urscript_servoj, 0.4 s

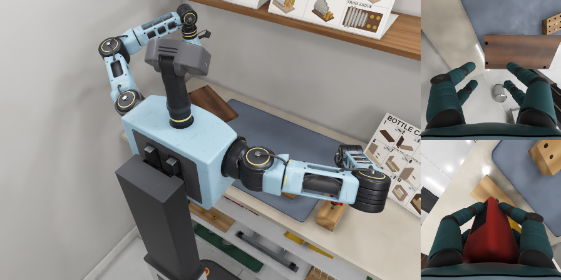R joints 91 74 -122 103 -97 60 166, 413 -377 164, 0 2 -100, 71 71 1, 21, tips 19 -18 129, 19 20 130, -19 17 130, -19 -16 130. L joints 111 63 -97 94 -79 101 -80, 484 329 449, 1 -1 -100, -38 -92 1, 51, tips 19 33 131, 19 -33 131, -19 -33 132, -19 33 131. Torso joints 924. Base. Camera -461 -561 1291, 53 47 -71, 60 -79 -8
servoj([1.5924, 1.2868, -2.1250, 1.8021, -1.6849, 1.0386, 2.8980]) # right
rq_move(207) # right
set_thumb([0.019, -0.018, 0.129]) # right
set_index([0.019, 0.020, 0.130]) # right
set_middle([-0.019, 0.017, 0.130]) # right
set_ring([-0.019, -0.016, 0.130]) # right
servoj([1.9457, 1.0931, -1.6882, 1.6471, -1.3802, 1.7562, -1.3986]) # left
rq_move(139) # left
set_thumb([0.019, 0.033, 0.131]) # left
set_index([0.019, -0.033, 0.131]) # left
set_middle([-0.019, -0.033, 0.132]) # left
set_ring([-0.019, 0.033, 0.131]) # left
set_torso([0.924])
set_base([0.000, 0.000, 0.0000])

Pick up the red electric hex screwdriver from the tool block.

servoj([1.6859, 1.3695, -2.0562, 1.8897, -1.6568, 1.1998, 2.8846]) # right
rq_move(243) # right
set_thumb([0.018, 0.013, 0.110]) # right
set_index([0.020, -0.027, 0.093]) # right
set_middle([-0.018, -0.027, 0.096]) # right
set_ring([-0.018, 0.027, 0.096]) # right
set_index([0.019, -0.033, 0.132]) # left
set_base([0.000, 0.000, -0.0001])
